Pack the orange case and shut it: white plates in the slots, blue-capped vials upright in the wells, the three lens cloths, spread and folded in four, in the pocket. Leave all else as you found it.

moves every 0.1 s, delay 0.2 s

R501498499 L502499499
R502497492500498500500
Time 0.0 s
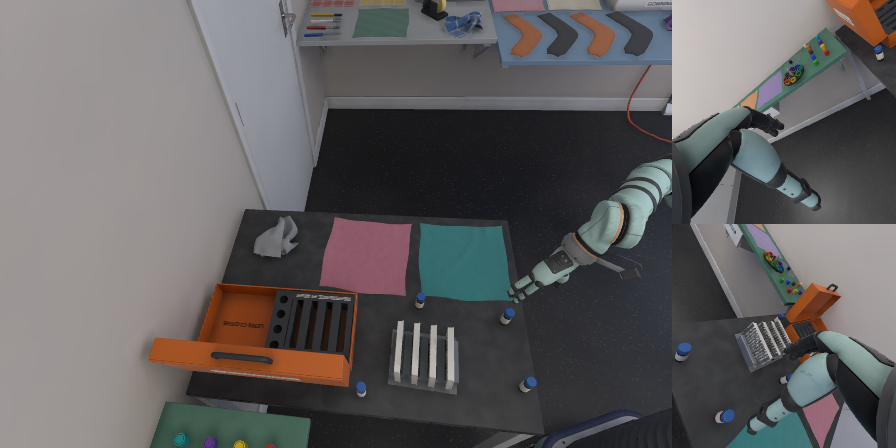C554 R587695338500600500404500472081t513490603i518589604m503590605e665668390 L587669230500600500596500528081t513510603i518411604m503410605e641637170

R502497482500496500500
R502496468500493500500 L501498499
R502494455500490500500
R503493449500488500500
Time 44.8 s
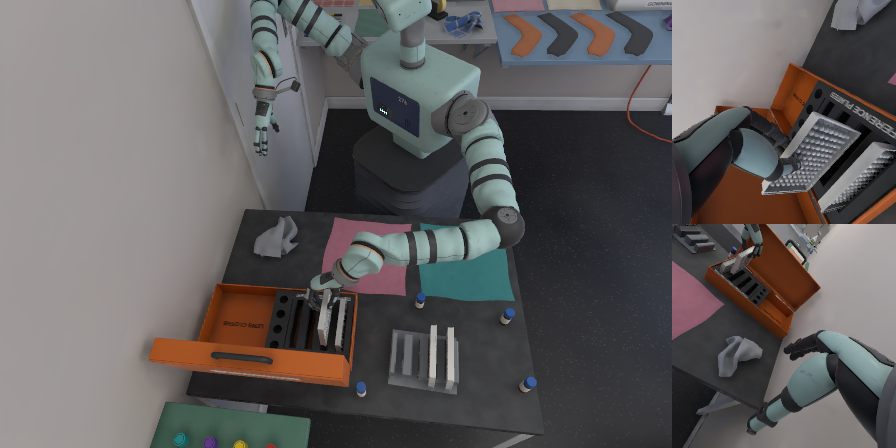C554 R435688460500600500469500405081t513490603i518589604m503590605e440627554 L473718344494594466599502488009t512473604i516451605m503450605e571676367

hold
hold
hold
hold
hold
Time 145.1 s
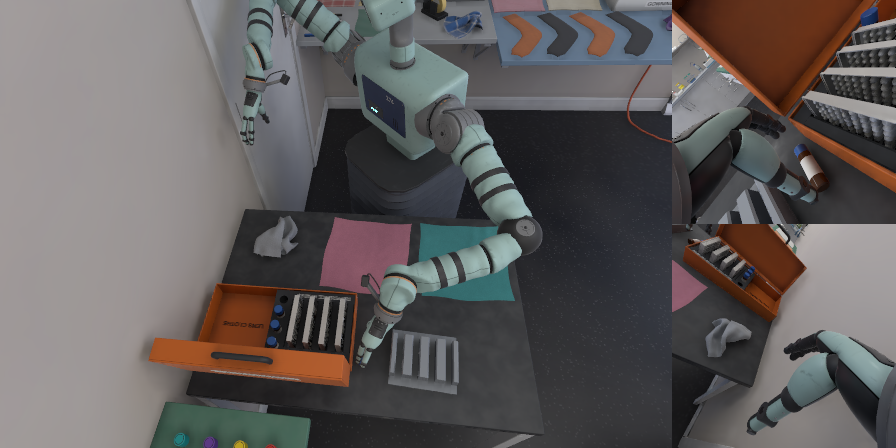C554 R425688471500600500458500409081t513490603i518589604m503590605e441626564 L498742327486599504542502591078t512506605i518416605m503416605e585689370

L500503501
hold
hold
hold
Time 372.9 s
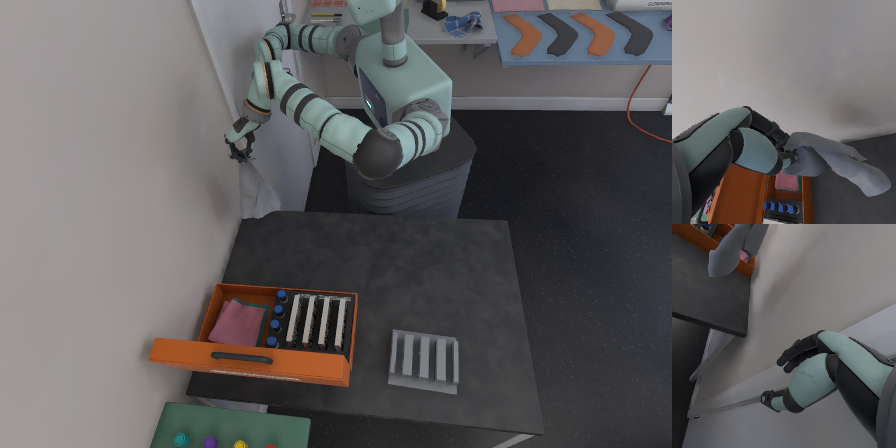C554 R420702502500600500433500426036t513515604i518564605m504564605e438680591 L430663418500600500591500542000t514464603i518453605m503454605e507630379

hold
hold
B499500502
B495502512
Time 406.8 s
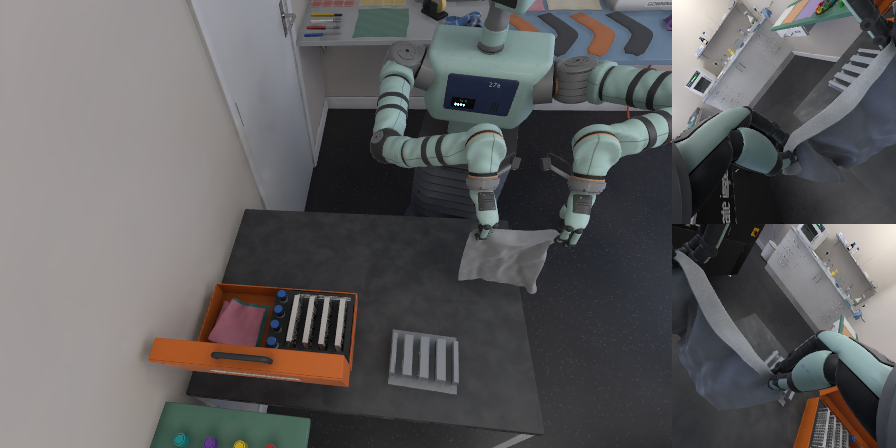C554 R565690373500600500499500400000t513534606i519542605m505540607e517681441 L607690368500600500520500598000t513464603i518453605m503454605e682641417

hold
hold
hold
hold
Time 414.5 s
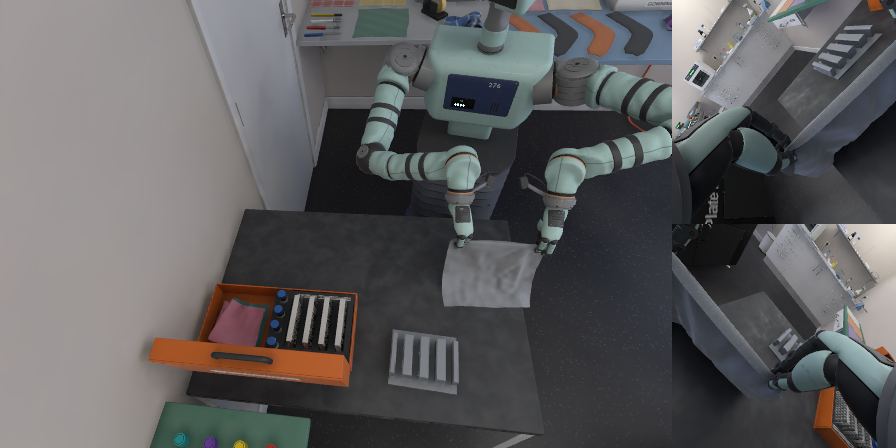C554 R559714384500600499496499400000t513534606i519542605m505540607e507701450 L606715378500600499517501599000t512464603i517453605m503455604e682651413

hold
hold
hold
hold
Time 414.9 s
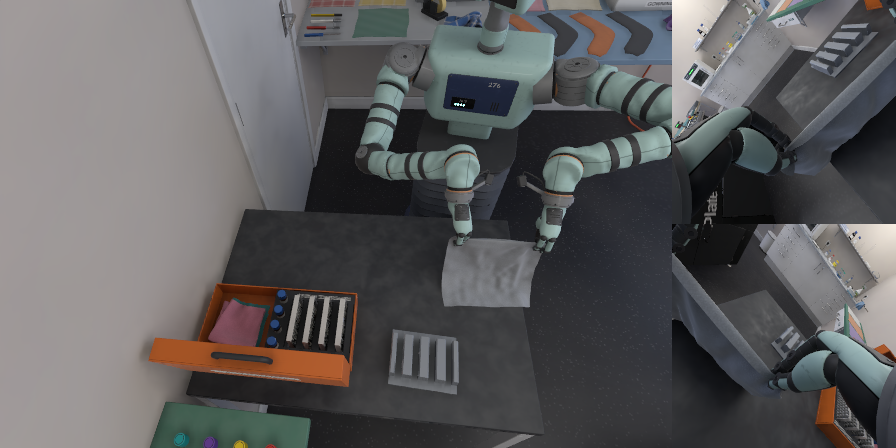C554 R559715385500600500496500400000t513534606i519542605m505540607e507702451 L607716379500600499517501599000t512464603i517453605m503455604e682651413

hold
R500502504 L500502504
R500506508 L500506508
R500510511 L501511511
R501513513 L501515514e497504497
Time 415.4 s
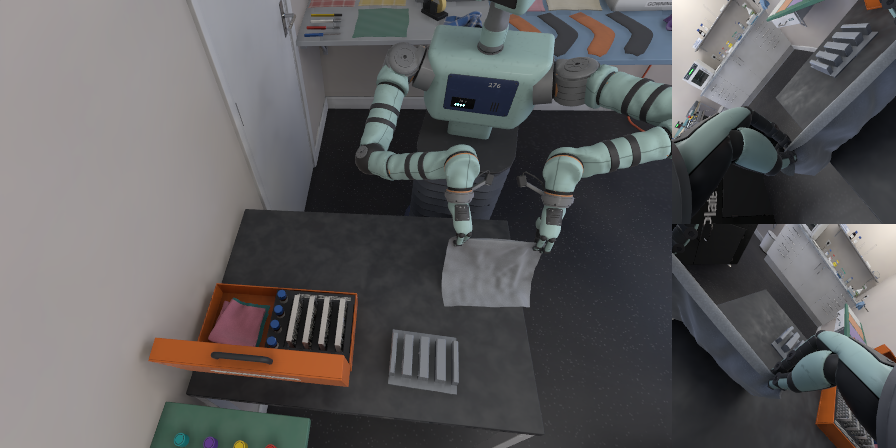C554 R559716385500600500496500400000t513534606i519542605m505540607e507702451 L607716380500600500517501599000t512464603i517453605m503455604e682651413

R501514514 L501516515e496507497
R500515515 L501516515e498509497
R501515515 L501516515
R501515515 L501516515
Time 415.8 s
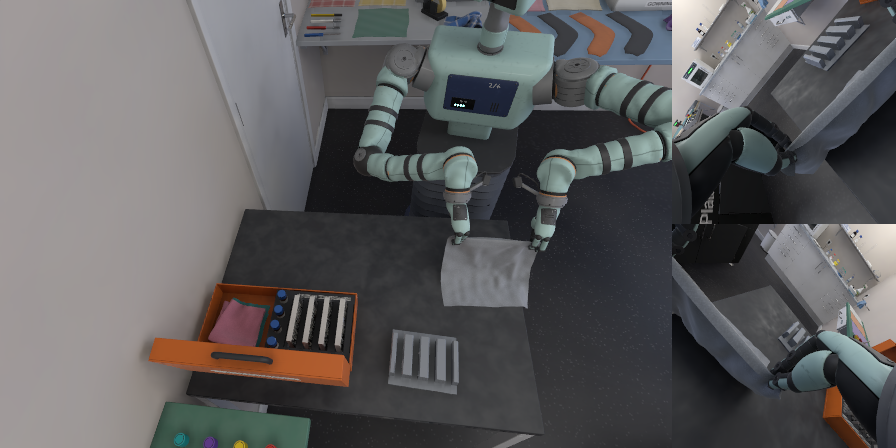C554 R560723391500600500496500400000t513534606i519542605m505540607e505708455 L607724386500600499517501599000t512464603i517453605m503455604e682654412

R501516515501500500500 L502516515501499500500
R501516515502500500500 L501516515502500500500
R500516515 L501516515502500499500
R500516515502500500500 L501515515502500499500
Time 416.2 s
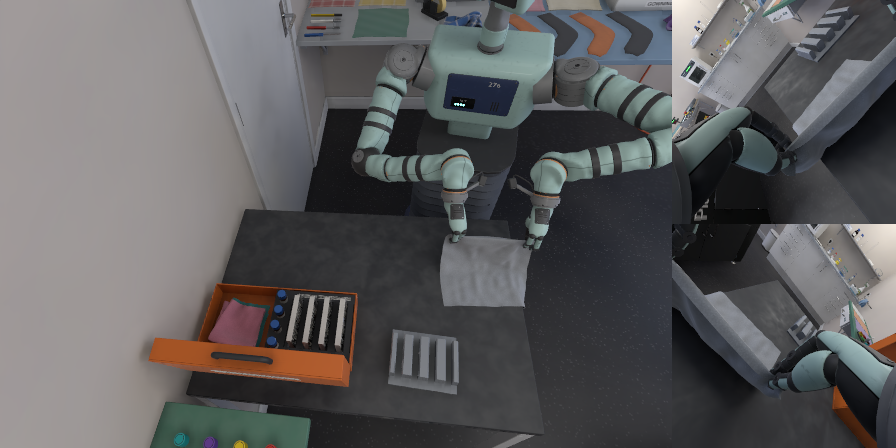C554 R561730397500600501496501400000t513534606i519542605m505540607e504713460 L608732392500600500516500599000t512464603i517453605m503455604e681659411

R501516515502500499500 L501514515502500500500
R501516515502500500500 L501514515502500500500
R501516515503500500500 L501515514502500500500
R501516514 L502515514502500500500
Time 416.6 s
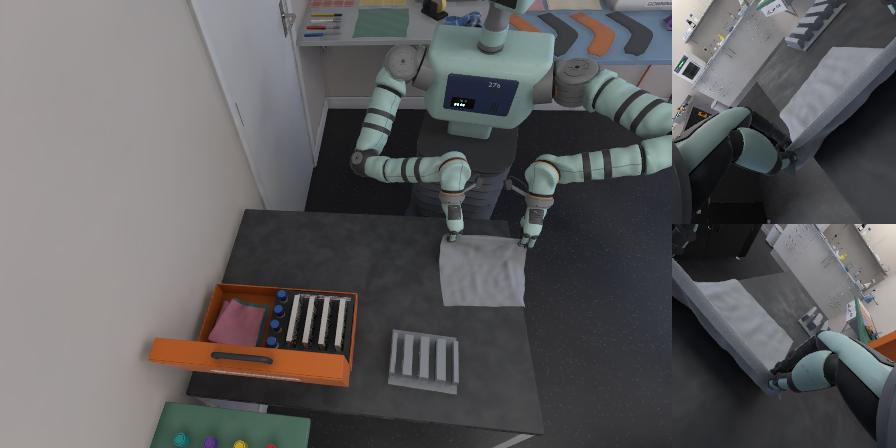C554 R561738403500600503496503400000t513534606i519542605m505540607e503718464 L609739398500600503517497599000t512464603i517453605m503455604e680664410

R501516514502500500500 L502515514503500499500
R501516514503500500500 L501515514
R501515512503500500500 L501513513502500500500
R501512511 L501511511502500500500
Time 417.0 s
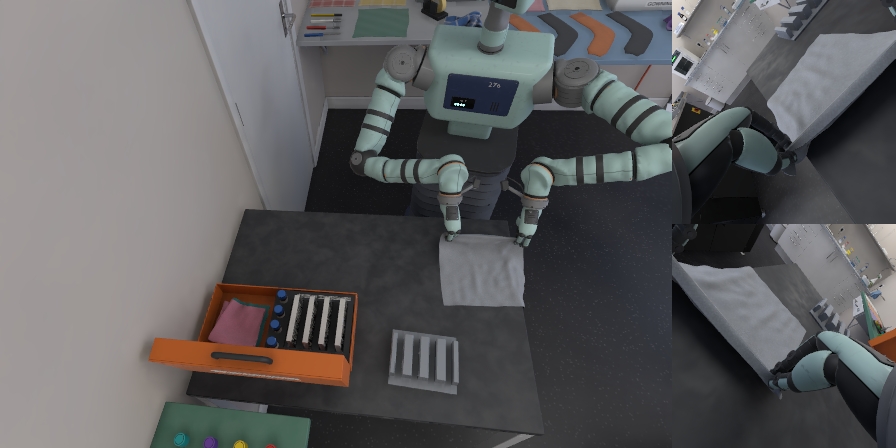C554 R562746409500600507496507400000t513534606i519542605m505540607e502722469 L609746404501600507517493598000t512464603i517453605m503455604e678670409

R500509509502500500500 L501508508502500500500
R500506506 L500505506e496502498
R500502503 L500502504
hold
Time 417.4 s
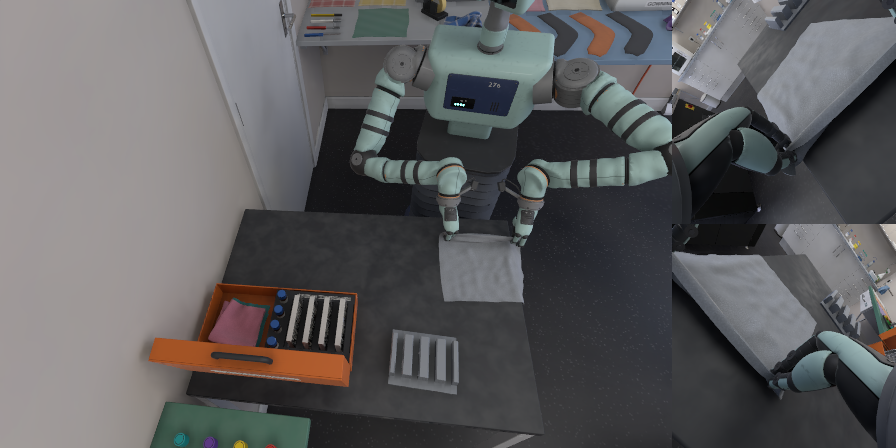C554 R563751413500599510496510401000t513534606i519542605m505540607e502725471 L610751408501600510517490598000t512464603i517453605m503455604e677672409

R499498501
hold
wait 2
R500499502500501500500
R500499504
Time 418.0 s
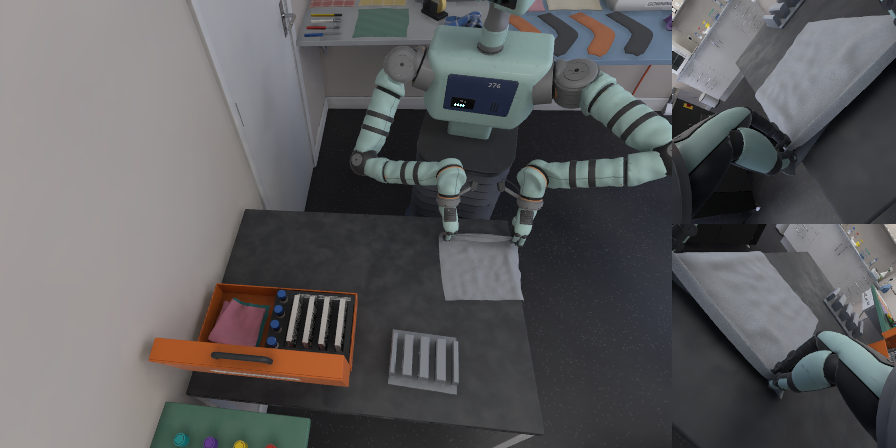C554 R563752414500599510496510401000t513534606i519542605m505540607e502725471 L610752408501600510517490598000t512464603i517453605m503455604e677672409

R500498505500502500500 L499498501500501500500
R500498506
R500499506500502500500 L500499501500501500500
R500499506500503500500 L500499501500502500500
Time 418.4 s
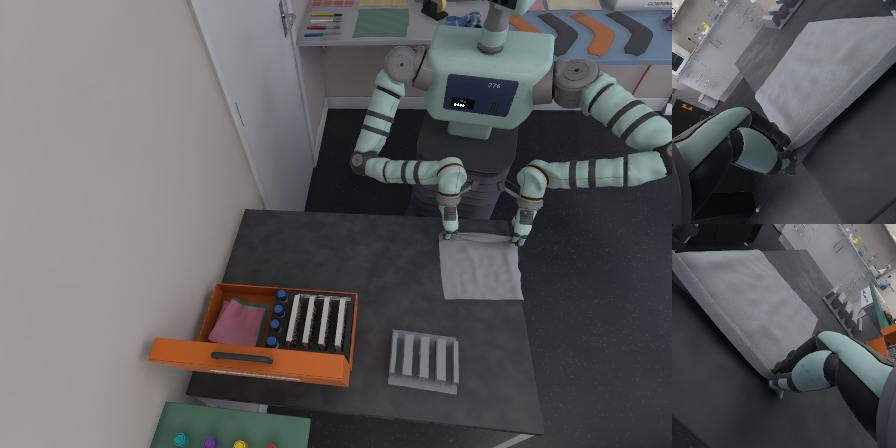C554 R563752415500599510493510401000t513534606i519542605m505540607e503726472 L610752408501600510518490598000t512464603i517453605m503455604e677672409

R500498506500503499500
R500498506
R500499504500501500500
R500499503 L499498501500501500500
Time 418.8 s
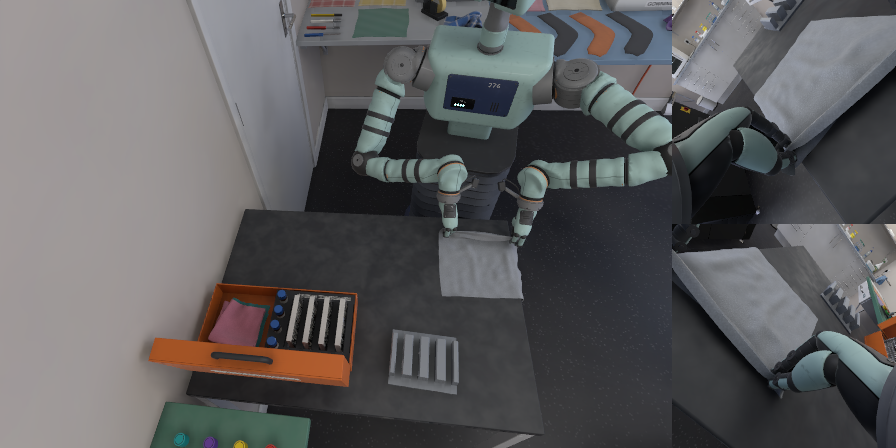C554 R563752417501599510490510401000t513534606i519542605m505540607e503727473 L610752408502599510519490598000t512464603i517453605m503455604e678672409

R500499502500501500500
L500499501
hold
hold
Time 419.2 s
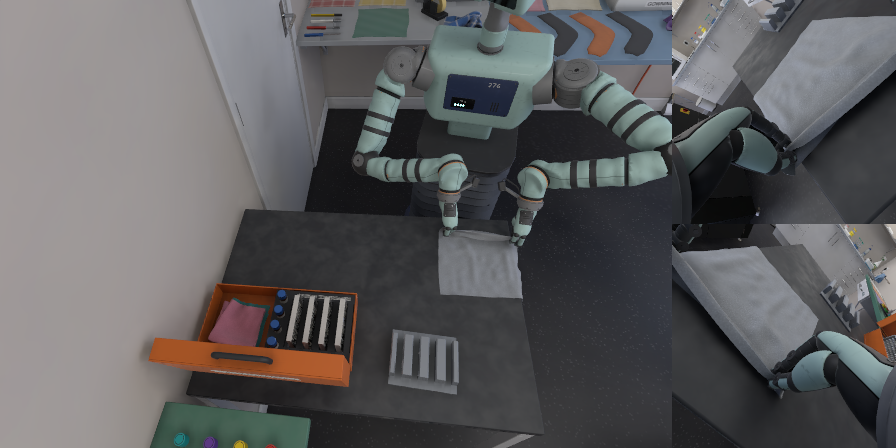C554 R563752418501599510489510401000t513534606i519542605m505540607e504727473 L610752408502599510520490597000t512464603i517453605m503455604e678672409

hold
R499493500500499500500 L500494501
R499488499499498500500e497493494 L500489501499499500500
R499482498498497500500 L499485501499498500500
R499478497498497500500 L499481500498498500500
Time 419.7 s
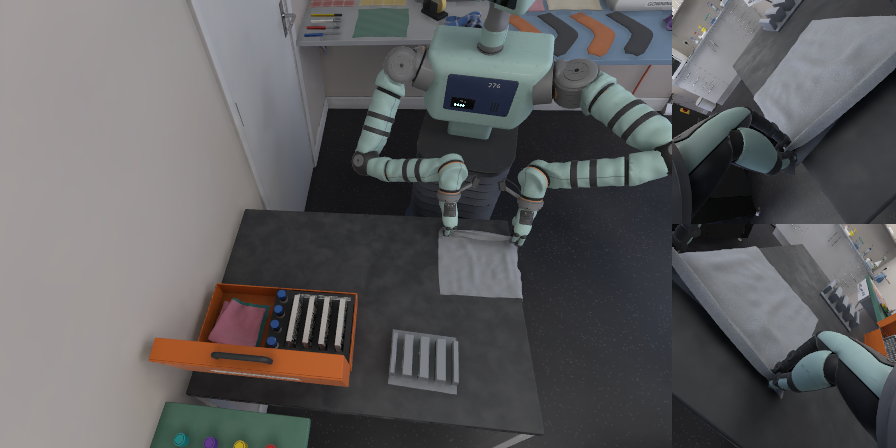C554 R563750417501599510490510401000t513534606i519542605m505540607e503726472 L610751408502600510520490597000t512464603i517453605m503455604e678671409

R499476495499497501500 L499480499498498500500
R499477493498497501500 L500481497498498500500
R498479490498498500500 L499482493498499500500
R497481487498499500500 L498483490498500500500
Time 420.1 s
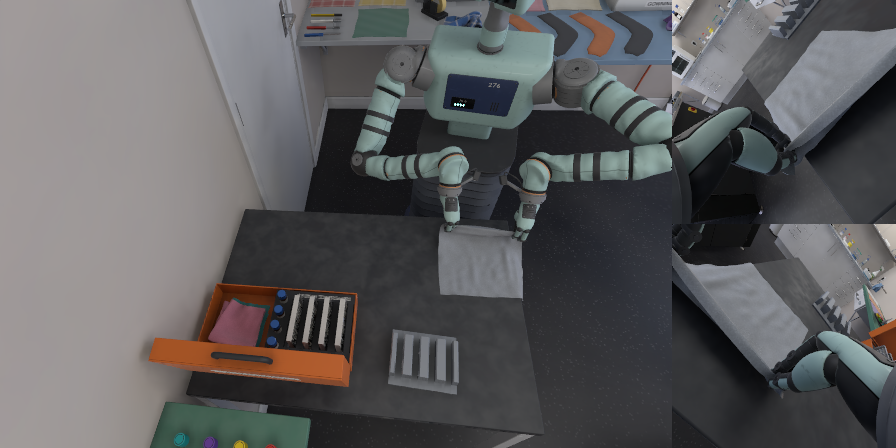C554 R563741415500600508494508400000t513534606i519542605m505540607e503722468 L609743408501600507517493598000t512464603i517453605m503455604e679666409

R498482484498500500500 L498485487498500500500
R498484483498500500500 L498487486498500500500
R497487482 L498489484
R496489480 L498490483499500500500
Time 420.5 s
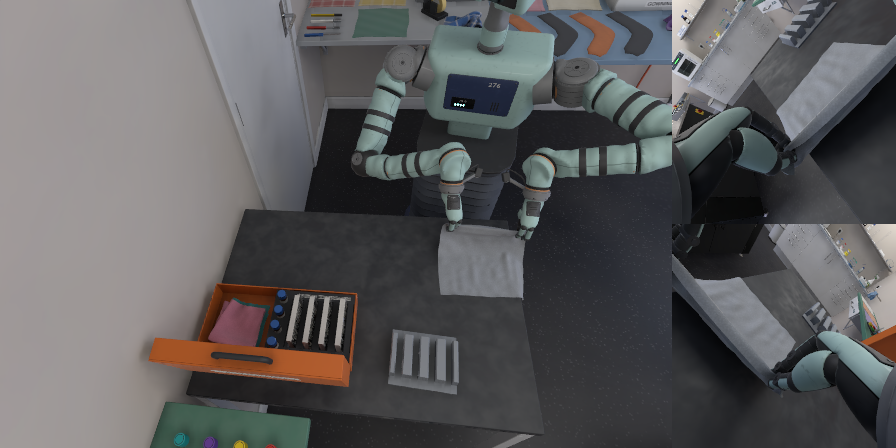C554 R562734408500600505495505400000t513534606i519542605m505540607e504718463 L609737402501600504517495599000t512464603i517453605m503455604e680662410

R497492479 L497492482
R497494479 L497495482
R497498479500500499500 L498498481501500500500
R497501479501500499500 L498501481502500500500
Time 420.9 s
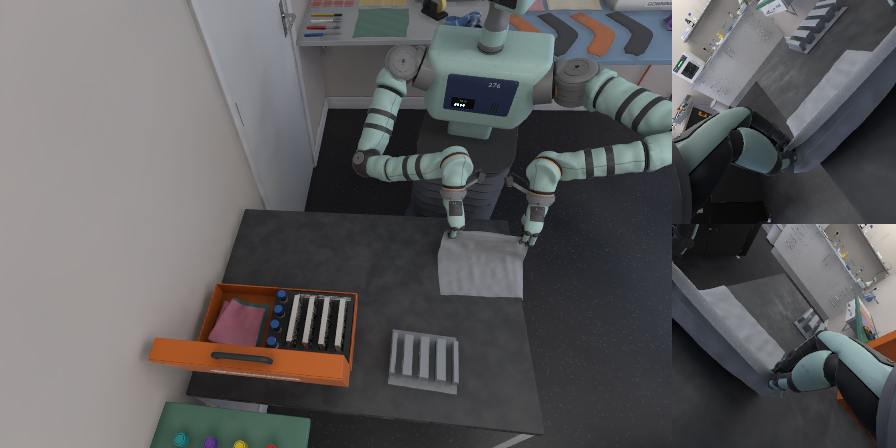C554 R561730399500600505495504400000t513534606i519542605m505540607e505714459 L608734394501600504517496599000t512464603i517453605m503455604e680660411

R496503478502500500500 L497503482502500500500e494499497
R496505478503500500500 L497504482503500500500
R497507480504500500500 L497505483504500499500
R497510481505500500500 L498507483505500499500
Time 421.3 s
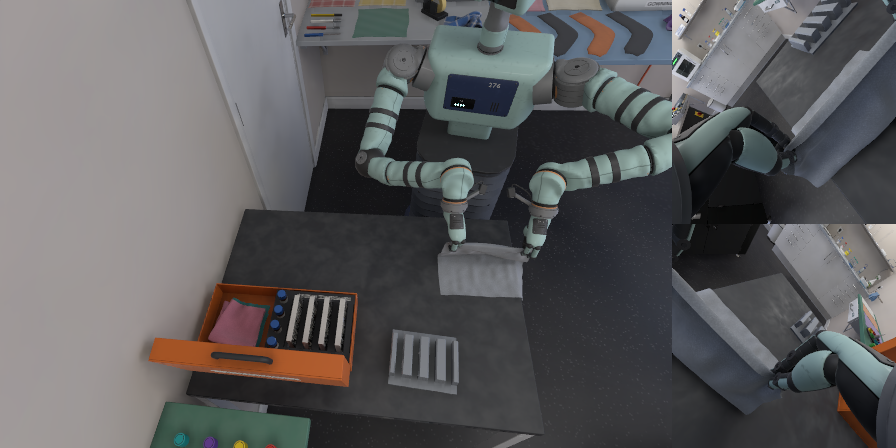C554 R559731389500600508495508400000t513534606i519542605m505540607e508710455 L607735385501600507517493598000t512464603i517453605m503455604e678660410

R497512481505500500500 L498509484506500499500
R497513482506500499500 L498510485506500499500
R497514484507500499500 L498512486507500499500
R497517485508500500500 L497513487508500499500
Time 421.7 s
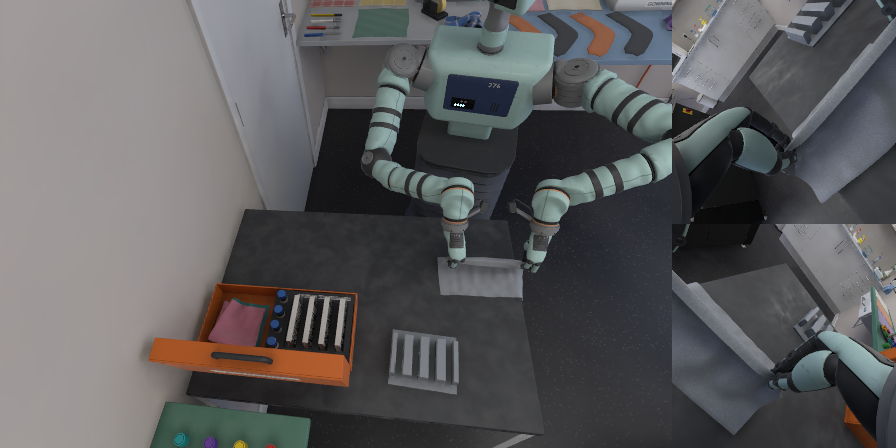C554 R558737380500599517496517401000t513534606i519542605m505540607e513706451 L606739378503599516516483597000t512464603i517453605m503455604e675662408

R497518486508500500500 L498514488508500499500
R498518488509500500500 L499515489509500499500
R498517490509500500500 L498513491509500499500
R498514491507500500500 L498510492507500498500
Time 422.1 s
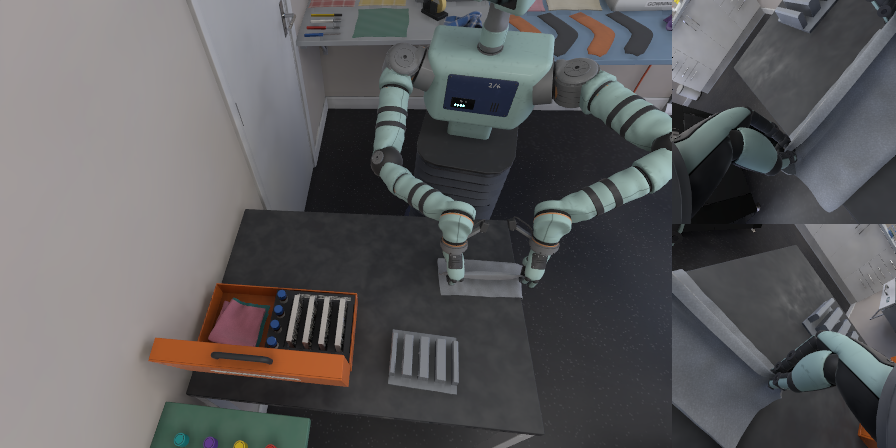C554 R557744373501595530496530405000t513534606i519542605m505540607e522701446 L605746372505596529516471594000t512464603i517453605m503455604e670666405

R498510494505500500500 L499507494505500499500
R498507497503500500500 L499504497503500500500
R498502500501500500500 L499501500501500500500
R499499502
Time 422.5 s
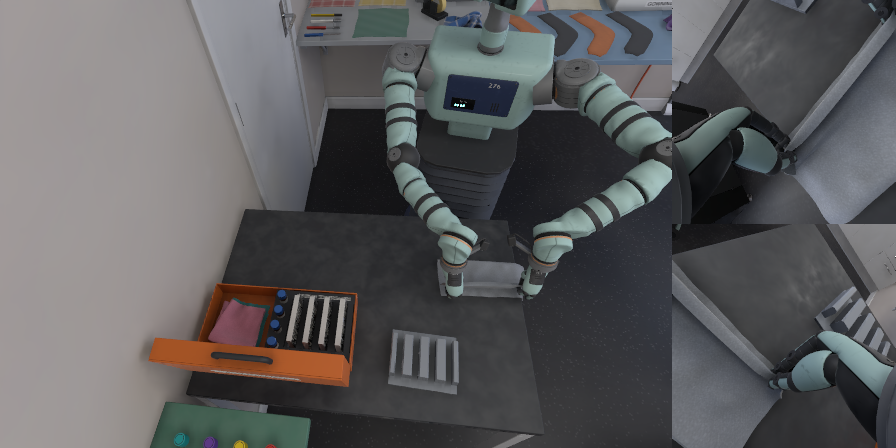C554 R557751369502592540496540409000t513534606i519542605m505540607e532695442 L604751369506592539516460590000t512464603i517453605m503455604e666669404

hold
hold
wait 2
R499498503 L500498501
R499498504 L501498500
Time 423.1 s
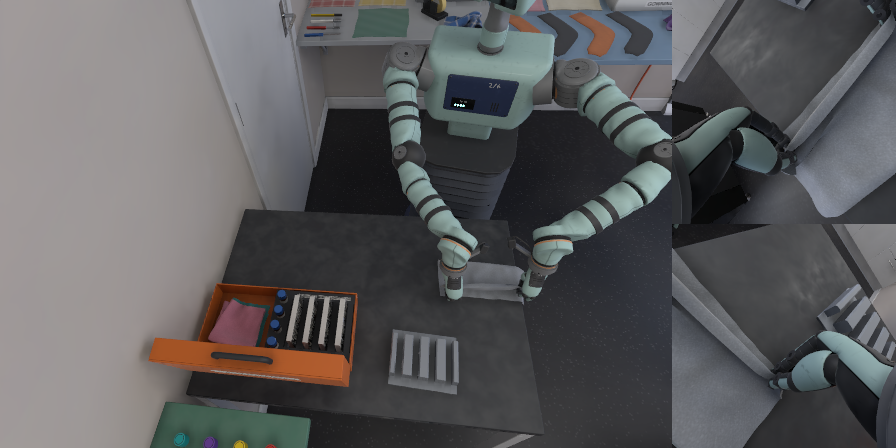C554 R557751368501591540496540409000t513534606i519542605m505540607e532694442 L604751368506592540516460590000t512464603i517453605m503455604e665670404

hold
hold
hold
R499497503t502521492i497489495m499494496 Lt502488495i500510496m501503499
Rt500504497i498503500m499507499 L500497502t501502499i501498499m500493500
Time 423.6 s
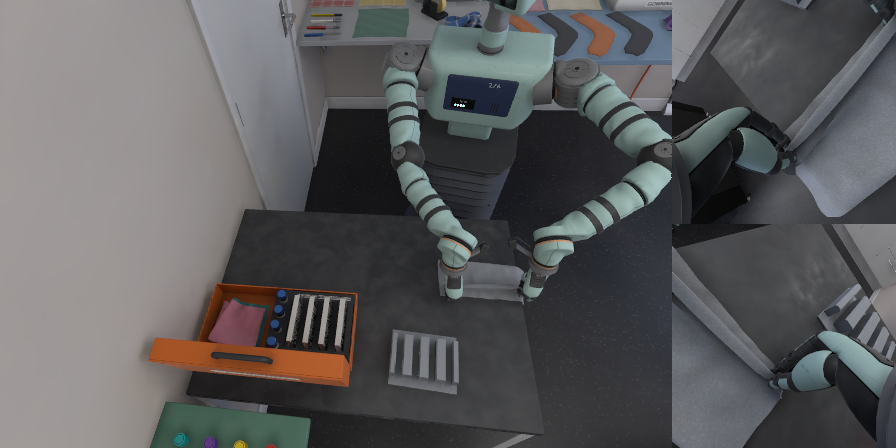C554 R557751369501591540496540409000t513534606i519542605m505540607e532695443 L604751368506592540516460590000t512464603i517453605m503455604e666670404

R499497502t500483500i500519501m499520500 Lt500519502i501484501m500482501
R499496502t501479500i500521500m500524500 L500496502t500525502i500482501m500479501
R499496503499500500500t501475499i500519499m501519499 Lt500523501i500482500m500483500
R499497503t500486499i500512499m500512499 L499497501t500513500i500491499m500492500
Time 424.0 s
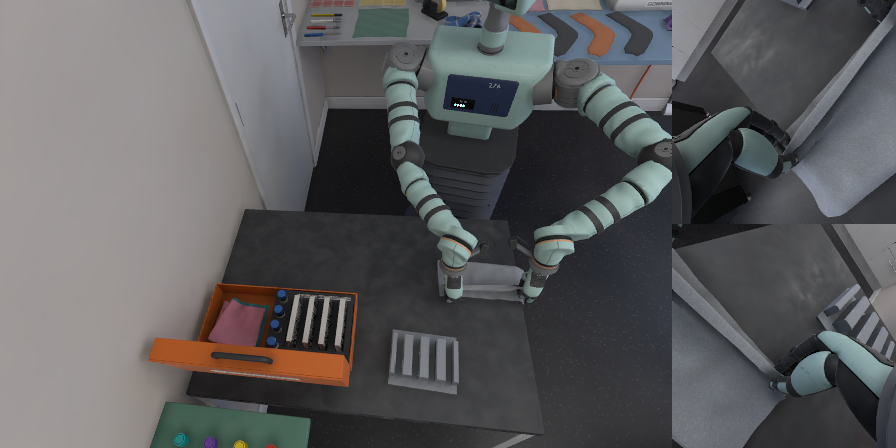C554 R557751369501591540496540409020t513524606i518556607m503556606e532695442 L605751368506592540516460590024t513477604i518441606m503440605e666669404

R500497502t500494499 L499497501t500505500
R500496502i500502500 L499496502i500499500
R500496503499500500500
L499497502
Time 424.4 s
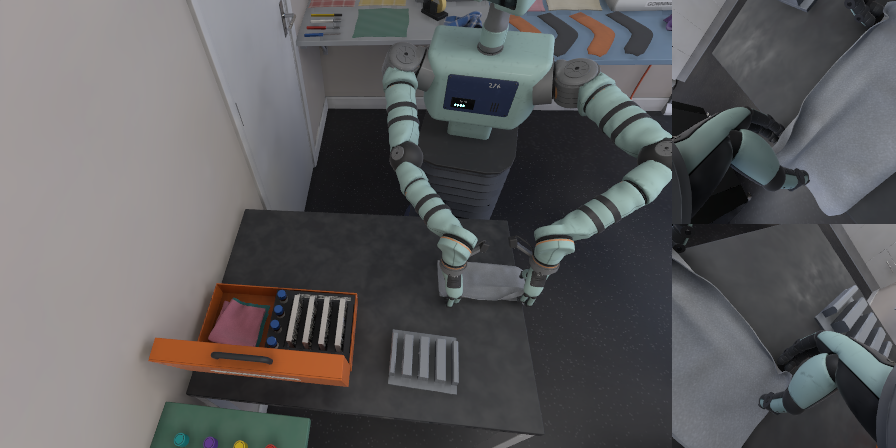C554 R557750369501592540496540408044t513511604i518568606m503568605e531695443 L605750368506592540516460590045t513489605i518433605m503432605e666669404

R499496502 L499496501
L500496501
R499497502499500500500
R499497502 L500497502
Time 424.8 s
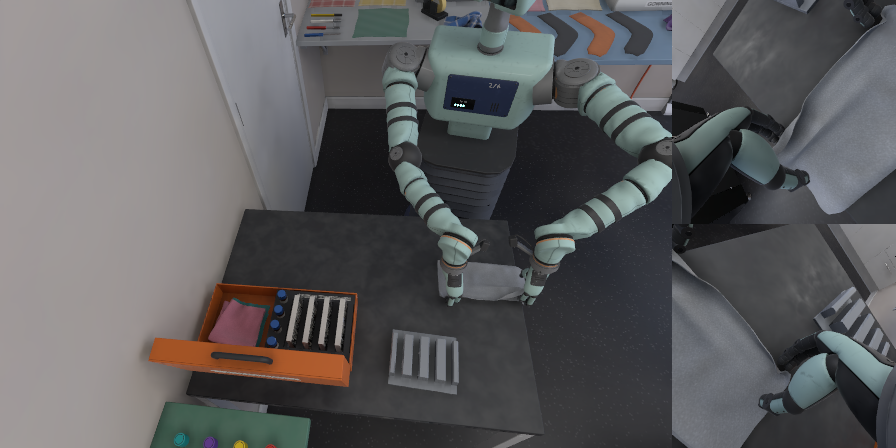C554 R557749369501592539496539408044t513511604i518567606m503568605e530696443 L605749368506592540516460590045t513489605i518432605m503432605e666668404

R499496502 L499496502
hold
R499496503499500500500 L500497501
L500497501
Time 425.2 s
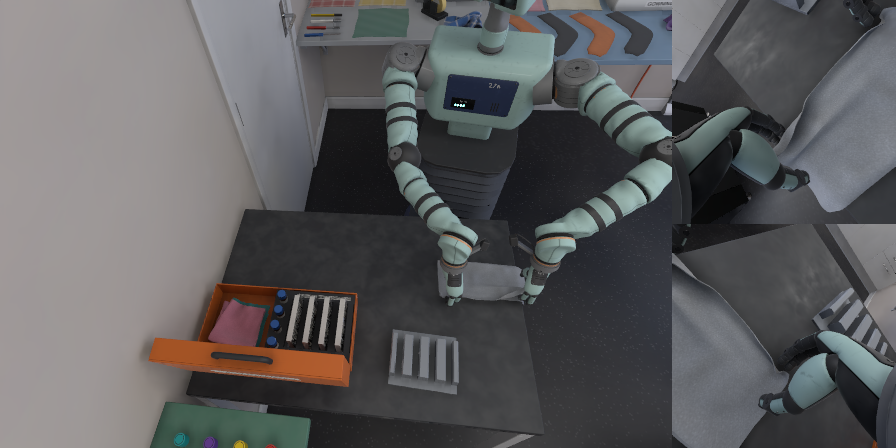C554 R557749369501592538496538408044t513511604i518567606m503568605e529696443 L605749368506592540516460590045t513489605i518432605m503432605e666668404

hold
R500498502
hold
hold
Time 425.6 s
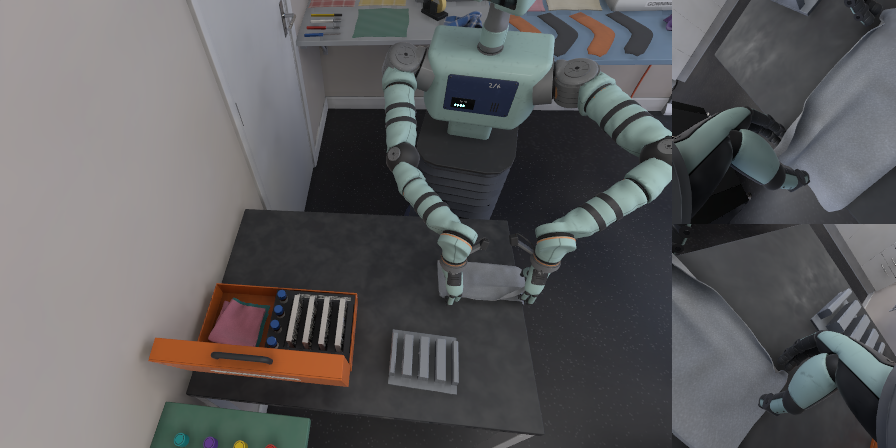C554 R556748369501593538496538407044t513511604i518567606m503568605e529696443 L605748368506592540516460590045t513489605i518432605m503432605e666668404

R499497502499500500500 L499498500498500500500
R499497501498500500500 L499498498495500500500
R499497501497500500500 L499498497492500501500
R499497500496500500500 L499498496490500502500
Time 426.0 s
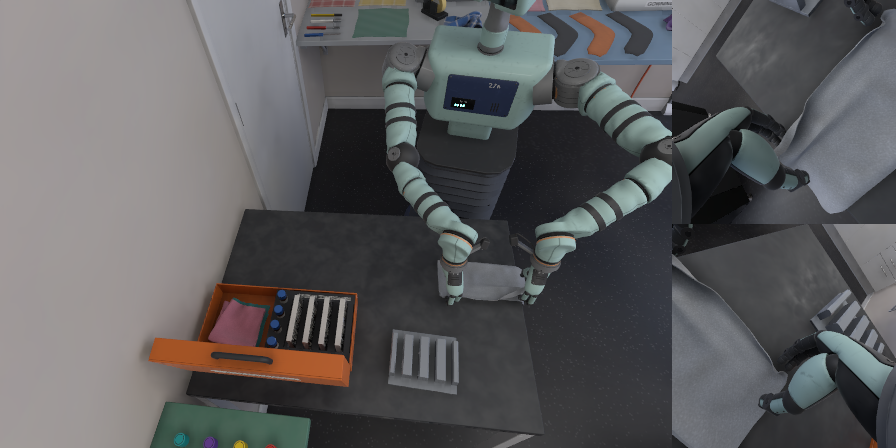C554 R557748368501593536496536407044t513511604i518567606m503568605e528697443 L605748367506593536516463592045t513489605i518432605m503432605e667668404

R499496500495500500500 L498498494489500502500
R499495500495500500500 L498498494489500502500
R498495500495500500500 L498499493489500502500
R499495500495500499500 L498501493488500502500
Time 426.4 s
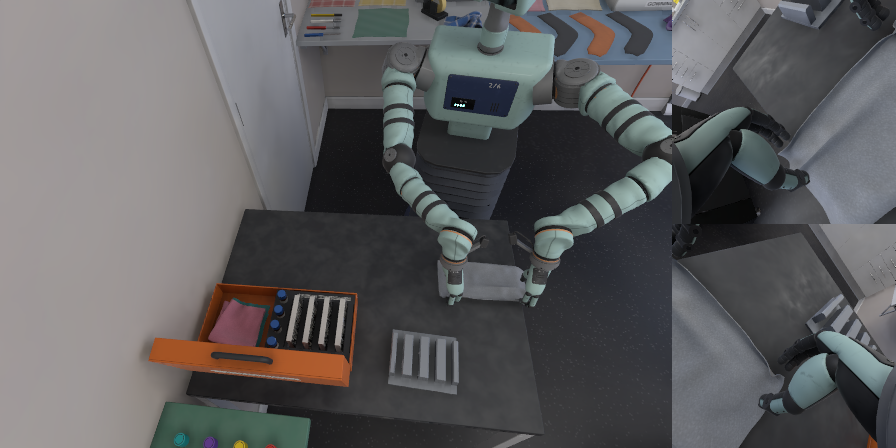C554 R556747367501595530496530405044t513511604i518567606m503568605e525699444 L604748364503598521517478596045t513489605i518432605m503432605e669668405

R498493499494500500500 L498502491488500501500
R498491499493500500500 L498502489489500502500
R499490499493500500500 L498502488489500502500e497508499
R498488500493500500500 L498501488489500502500e496507499
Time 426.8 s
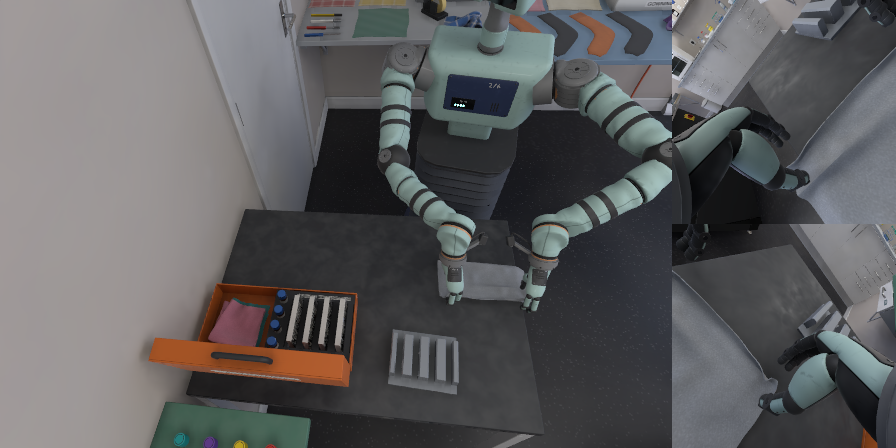C554 R556745366501598521496521402044t513511604i518567606m503568605e521701446 L603750359501600504517496598045t513489605i518432605m503432605e670671405

R498486501493500500500 L499494490492501501500
R497486503493500500500 L500487492496503500500
R497486505493499500500 L500484494499504500500
R497484505494499500500 L500483495500504500500
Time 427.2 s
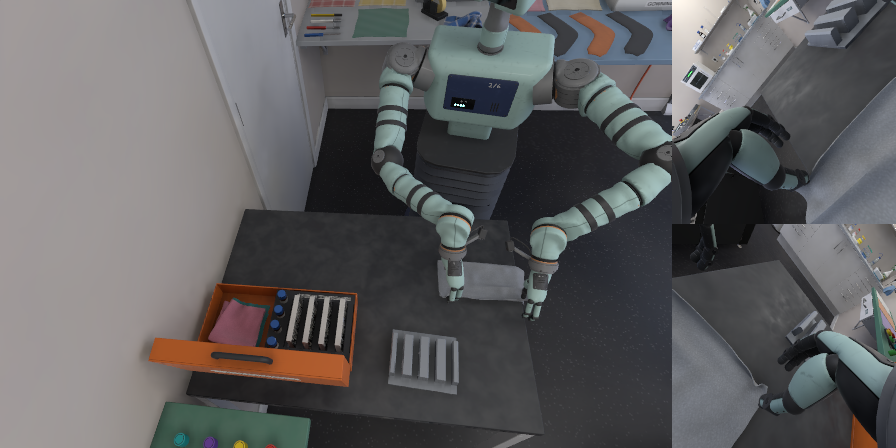C554 R555740365500599510496510401044t513511604i518567606m503568605e517702448 L603748353499600493519507598045t513489605i518432605m503432605e670672405

R497485505495499500500 L500484496500503500500
R497488504496499500500 L501486497500502500500
R498491503497500500500e494497500 L500489498500502500500
R499493503498500500500 L500492499
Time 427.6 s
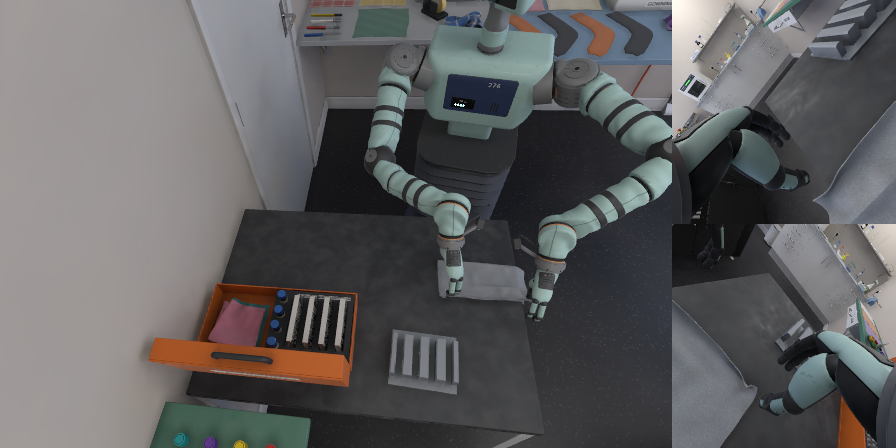C554 R554735367500600503497503400044t513511604i518567606m503568605e513703449 L603743351498600493523507597045t513489605i518432605m503432605e671669406

R499495502 L500495500
hold
hold
hold
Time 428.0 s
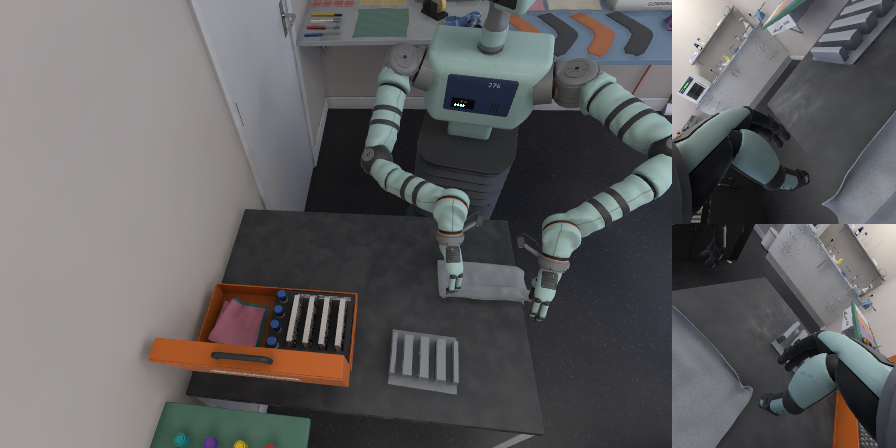C554 R554733367500600500497500400044t513511604i518567606m503568605e511703450 L603740350498600493525507597045t513489605i518432605m503432605e671667406

hold
hold
R500498501
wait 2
R499499501
hold
R499498502t500503500i500497500m500497500 L500498502499501500500t500502500i500497500m500497500
R498496503i500498500m500499500 L502498503499504501500t500508500i500492500m500492500
R496493505t500510499i500494499m500497499 L505498505498507501500t500513500i500487500m500486500
R494491508499499500500t500501500i500498500m500499500 L507497507497511502500t500514500i500488500m500486500
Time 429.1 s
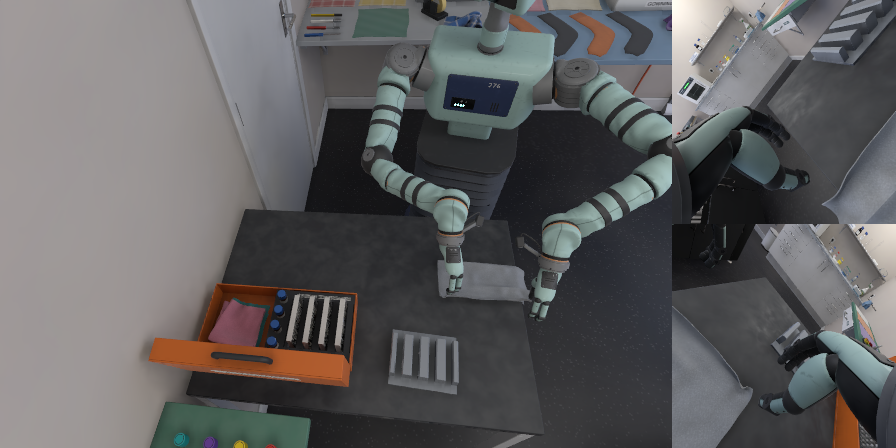C554 R554733367500600500497500400042t513512604i518566606m503567605e511703449 L603740350498600493526508596047t513490605i518431605m503431605e673667406

R493489509t500508499i500494499m500496499 L509497508497514503500i500491500
R492488510500499500500t500498500i500501500m500498500 L510498509496515502500
R492488510 L511498509496515502500
R491488509500499500500 L511498509497515503500
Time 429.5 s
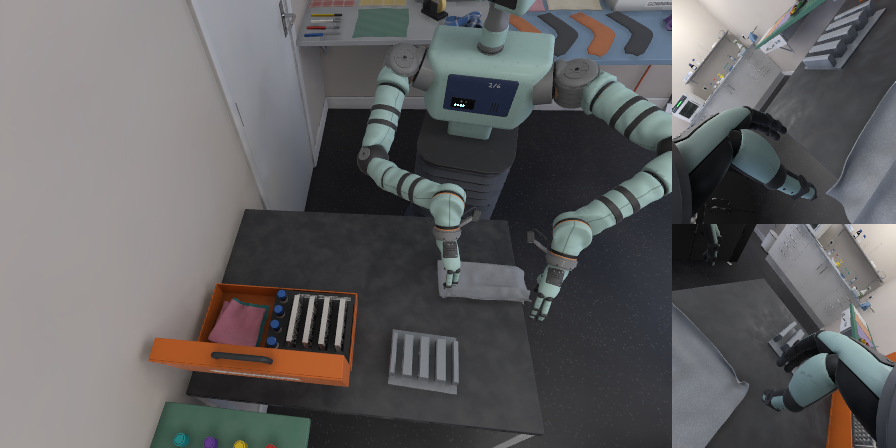C554 R551729370500600499498499400032t513518604i518561605m503564605e507703451 L607740353493599489542513590076t513505605i518417605m503416605e681667410

R492488510500498500500 L511498508497515503500
R491487511 L510498509496515503500
R489486513501499500500 L510499510496515503500
R488486515501499500500 L509501510496515503500
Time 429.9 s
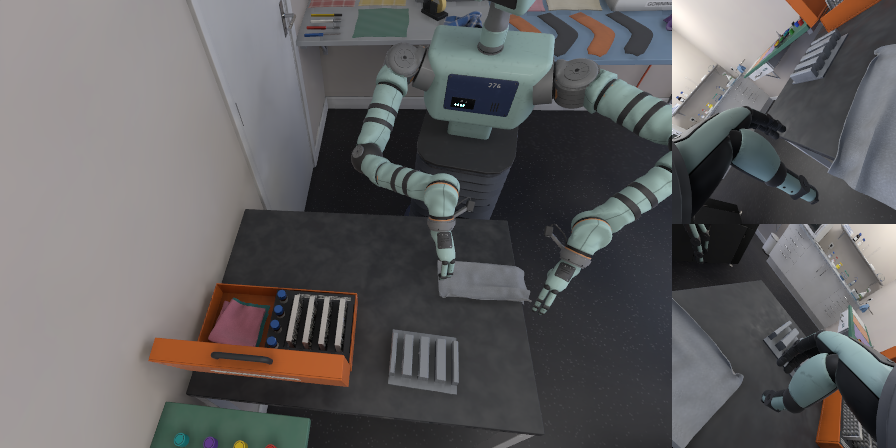C554 R548724374500600499500499400036t513516604i518564605m503564605e502702453 L612739356487598486561519577077t513505605i518416605m503416605e688666415

R489487516500499500500 L508502509497515503500
R489488516500498500500 L506503509497514504500
R489490516 L505503508497513506500
R489491518501498500500 L504505508497513509500
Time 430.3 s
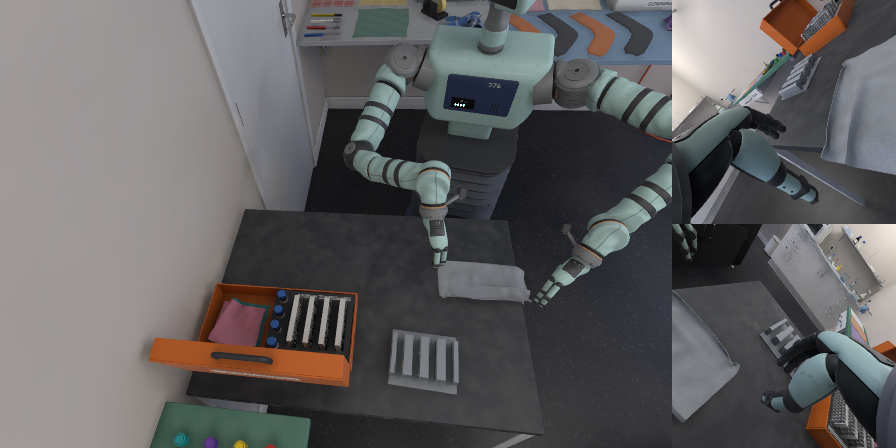C554 R543719380500600499502499400036t513515604i518564605m503564605e496702456 L615740359479596484576527559077t513505605i518416605m503416605e691664417

R488490521501498500500 L503505508497512510500
R485489525500498500500 L502506508497511511500
R483489528500497500500 L502506508497511511500
R483489529501497500500 L501507509497512510500e499521499
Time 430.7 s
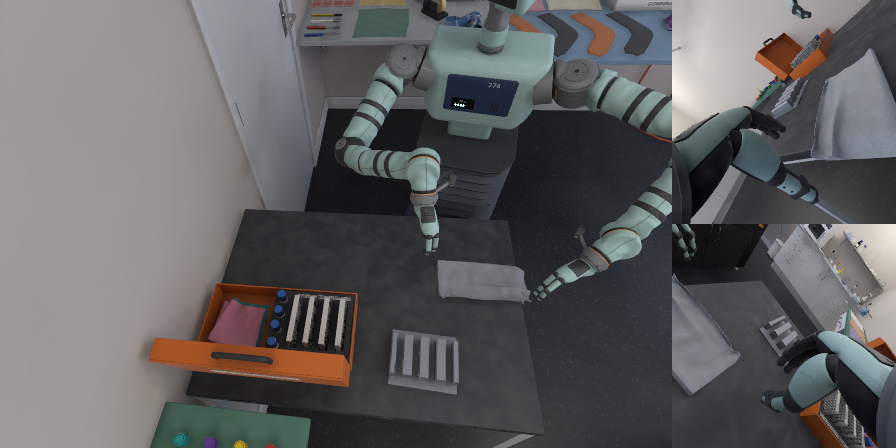C554 R538715388500600500505500400036t513515604i518564605m503564605e489702461 L617743362463592485581540543077t513505605i518416605m503416605e693668418

R483488529501498500500 L500508509497512510500e497523498
R484488528501498500500 L501510508497511511500e493522496
R483488528501498500500 L501509508497511511500
R483488528501497500500 L500509509497511511500
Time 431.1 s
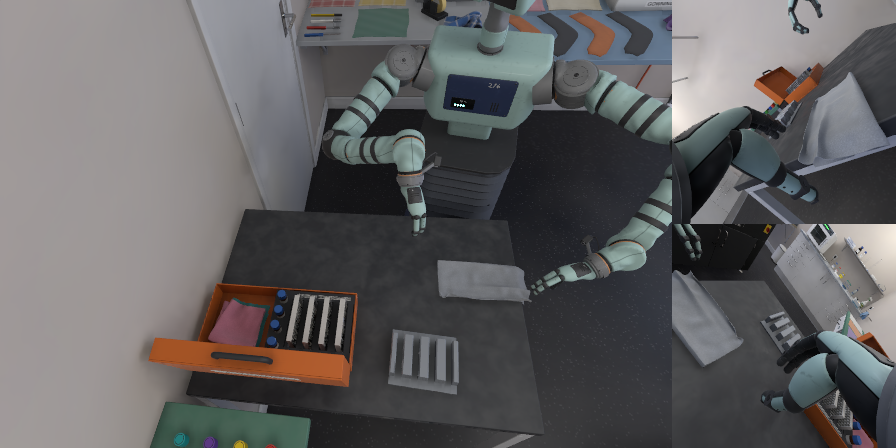C554 R531711400499600499509499400036t513515604i518564605m503564605e479700470 L617747366447584489580554526077t513505605i518416605m503416605e692677418

R483489529 L500509509497511511500
R484489529501498499500 L500509508497512510500
R484488528501497499500 L500509508497512510500
R485489525 L500508508498510509500
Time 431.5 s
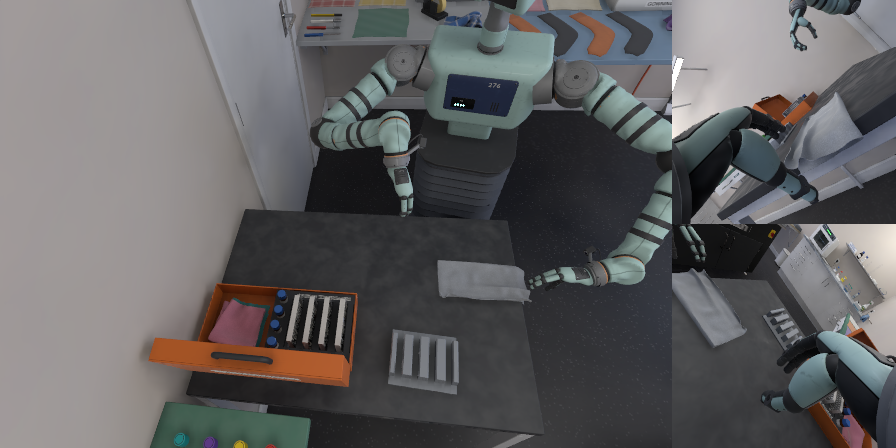C554 R524706412500600499512499401036t513515604i518564605m503564605e470696480 L617751369432573496573568510077t513505605i518416605m503416605e688686417

R487491522501498500500e489495520 L500507507498508508500
R490493517 L500505505499506506500
R493495512 L499502503499504504500
R497496506 L499500502499502502500
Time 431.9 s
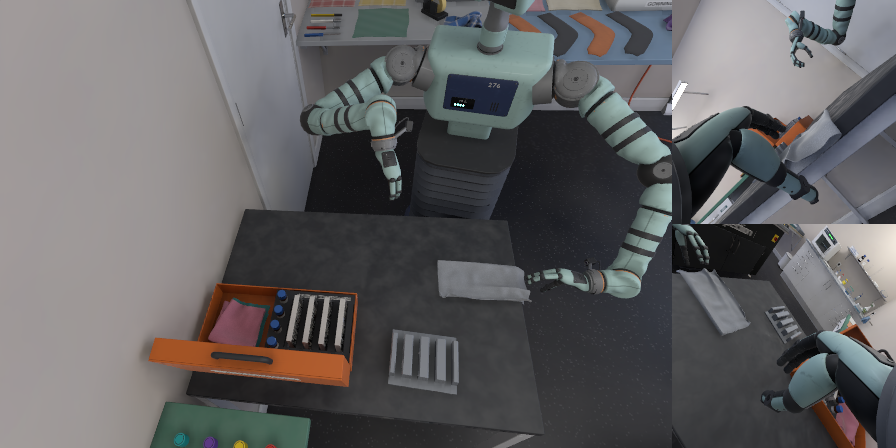C554 R519702422500600500516500401036t513515604i518564605m503564605e466693488 L617755372424565503565576498077t513505605i518416605m503416605e683694416

hold
hold
R500499501
hold
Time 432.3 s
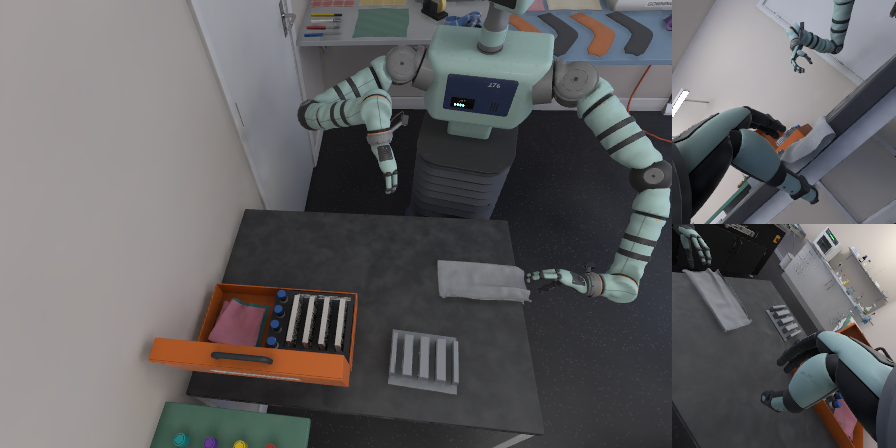C554 R517701425500600500516500401036t513515604i518564605m503564605e464692491 L617756372421562506561579495077t513505605i518416605m503416605e680697416

L498499502
L494499502
L491498502
L489498502
L487498502
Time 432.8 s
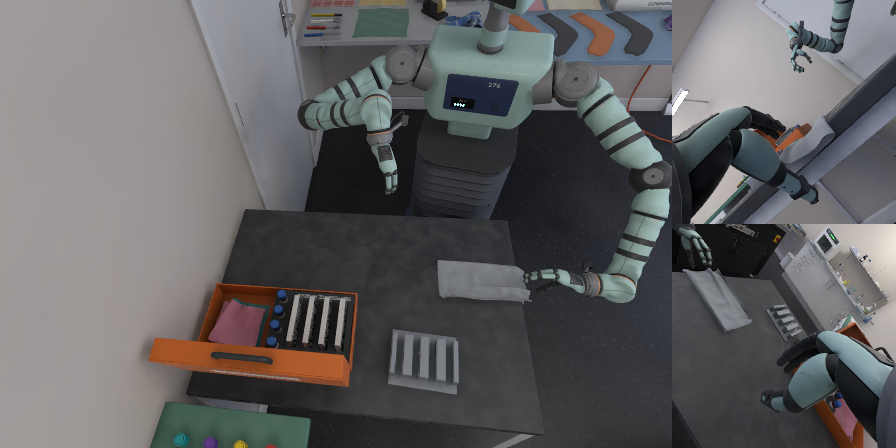C554 R517701425500600500516500401036t513515604i518564605m503564605e464692491 L615756373422562506562579495077t513505605i518416605m503416605e680697415

L487498502
L488498502
L488498502
L488498502
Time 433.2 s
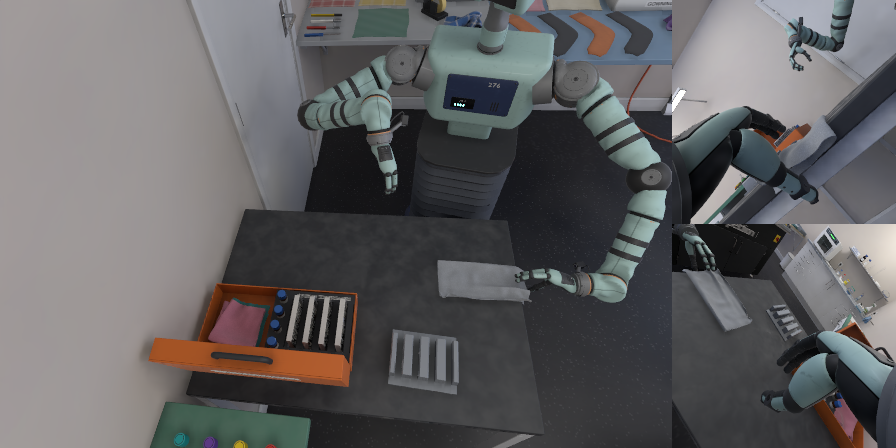C554 R517701425500600500516500401036t513515604i518564605m503564605e464692491 L609756373422562506562579495077t513505605i518416605m503416605e678697415

L488498502
L489498502
L491498502
L493498502
